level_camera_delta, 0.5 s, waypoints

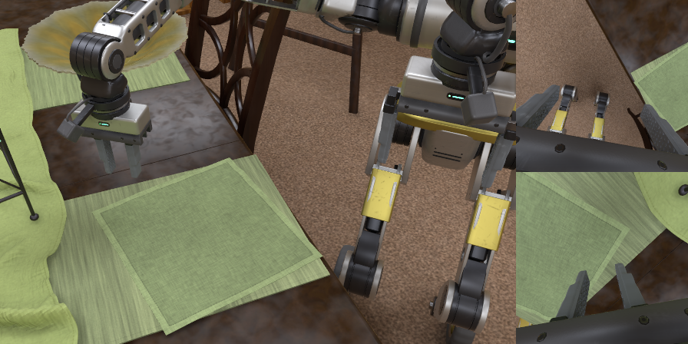R -225 577 677, 1 100 1, -97 1 24, 36. L 214 399 478, 0 100 0, -93 0 36, 110. Camera 670, 0 66 76, 100 -1 0

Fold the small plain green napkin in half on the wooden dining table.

R467516477499497501500 L500500500500500500500
